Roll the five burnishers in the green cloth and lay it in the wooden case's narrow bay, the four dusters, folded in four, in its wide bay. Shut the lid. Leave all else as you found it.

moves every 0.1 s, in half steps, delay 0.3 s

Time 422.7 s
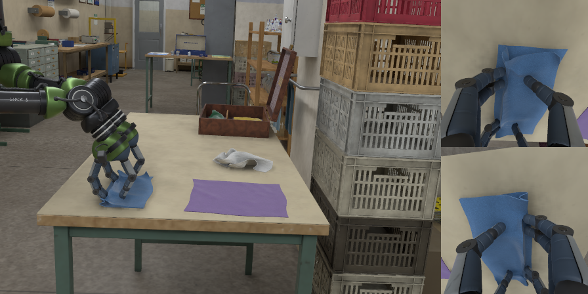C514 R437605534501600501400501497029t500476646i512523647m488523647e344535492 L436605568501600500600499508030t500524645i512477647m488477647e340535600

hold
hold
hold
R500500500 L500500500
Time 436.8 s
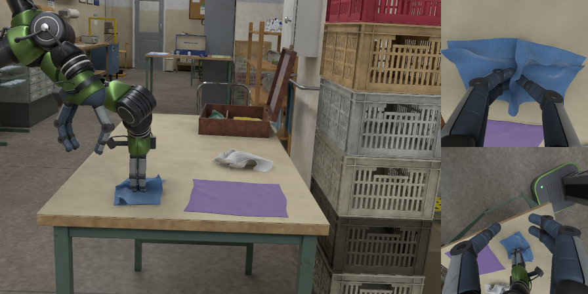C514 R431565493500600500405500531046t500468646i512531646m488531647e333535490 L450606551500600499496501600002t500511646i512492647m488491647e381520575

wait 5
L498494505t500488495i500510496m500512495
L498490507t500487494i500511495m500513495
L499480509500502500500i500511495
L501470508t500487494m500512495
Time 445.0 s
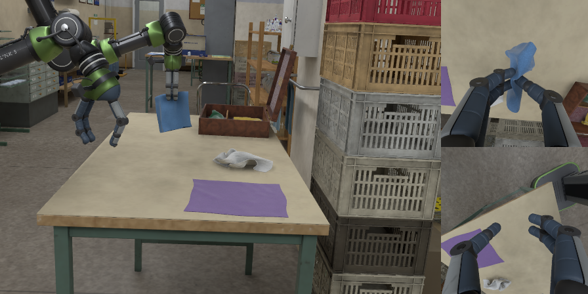C514 R437564517499600499406500533046t500468646i512531646m488531647e338535515 L463560659500600499496501600000t500509645i512494647m488493647e382528631

B507524496
B503511499
B503505500
B506509499
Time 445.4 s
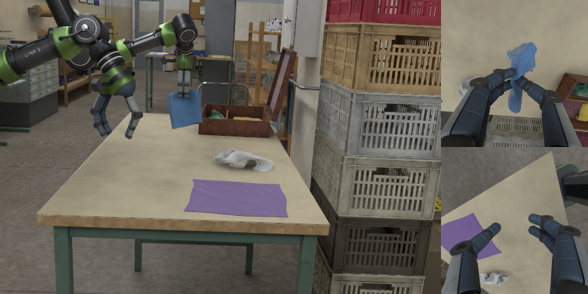C514 R441564532499600499406500535046t500468646i512531646m488531647e341535532 L470560674500600499498501600000t500509645i512494647m488493647e387528646

B512519497
B517529496
B522536496
B526543496
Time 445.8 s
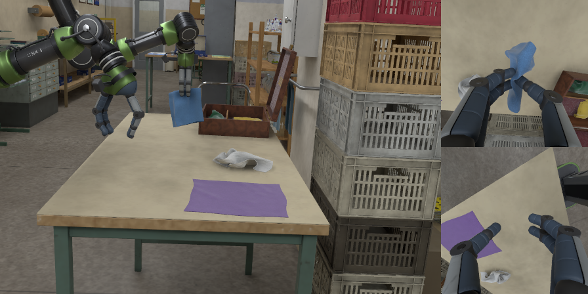C514 R442564533500600500407500536046t500468646i512531646m488531647e344535536 L472559675500600500498500600000t500509645i512494647m488493647e391528651

B530548495
B532552494
B534554493
B535556493
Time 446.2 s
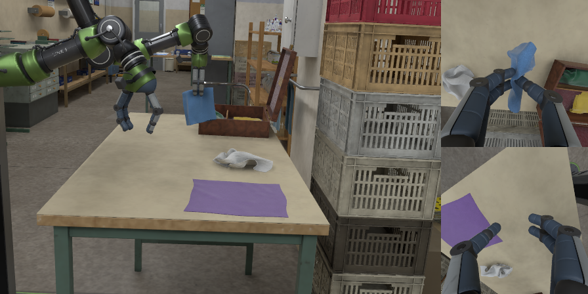C514 R454564552500600499407500537046t500468646i512531646m488531647e355535554 L486560693500600499499501600000t500509645i512494647m488493647e403528668

B536557493
B535558493
L499500503 B534556494
B532553494
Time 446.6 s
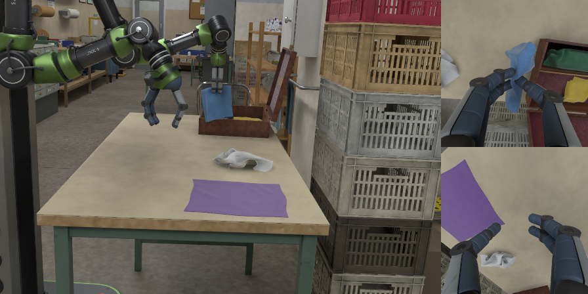C514 R468564573500600500408500539046t500468646i512531646m488531647e370535577 L503560713500600500501500600000t500509645i512494647m488493647e420528690

B530548494
B527543495
B523537496
B518530496
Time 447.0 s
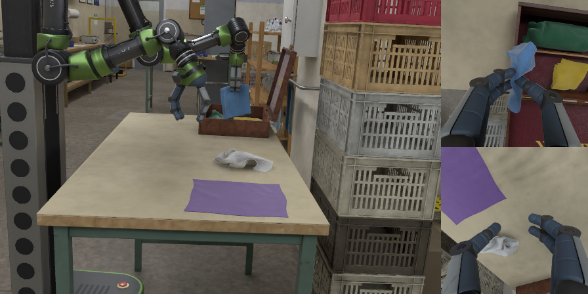C514 R483564594499600499409500541046t500468646i512531646m488531647e384535600 L521560734500600499503501600000t500509645i512494647m488493647e437528712

B513522497
B508513499
hold
hold
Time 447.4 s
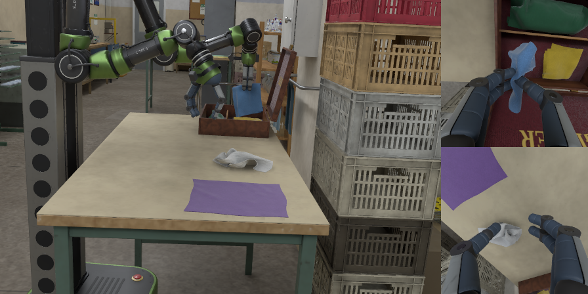C514 R492564606499600499409500542046t500468646i512531646m488531647e393535613 L531560745500600499505501600000t500509645i512494647m488493647e446528724

hold
hold
hold
hold
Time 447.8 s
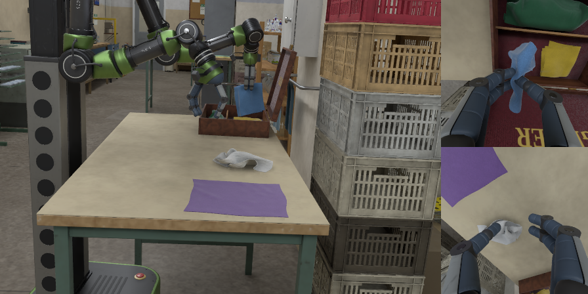C514 R492564606500600500409500542046t500468646i512531646m488531647e393535614 L531560745500600500505500600000t500509645i512494647m488493647e447528725

hold
hold
hold
hold
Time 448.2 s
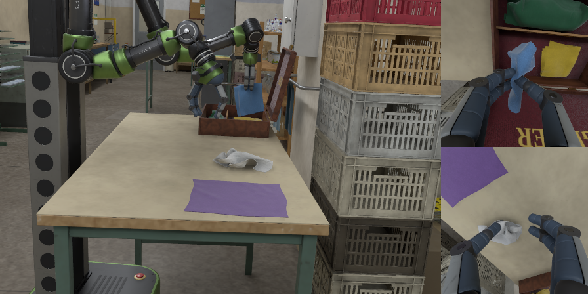C514 R492564606499600500409500542046t500468646i512531646m488531647e394535614 L532560746500600500504500600000t500509645i512494647m488493647e448528725

hold
hold
hold
hold
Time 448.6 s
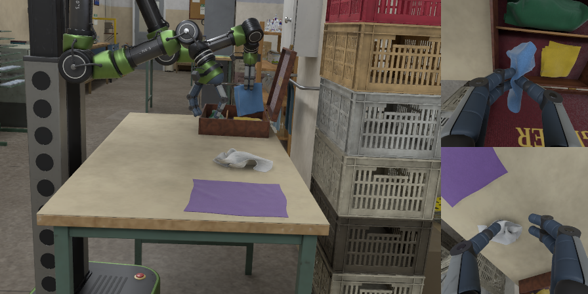C514 R492564606500600500409500542046t500468646i512531646m488531647e394535614 L531560746500600500504500600000t500509645i512494647m488493647e447528725

hold
hold
hold
hold
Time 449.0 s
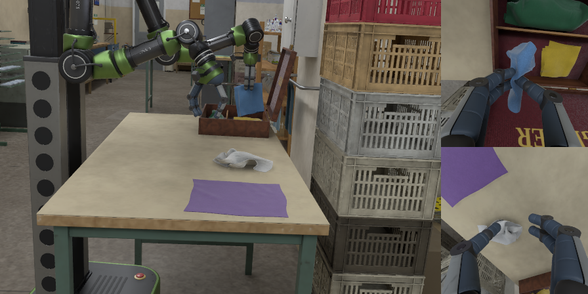C514 R492564606500600500409500542046t500468646i512531646m488531647e394535614 L531560746500600500504500600000t500509645i512494647m488493647e448528725

hold
hold
hold
hold
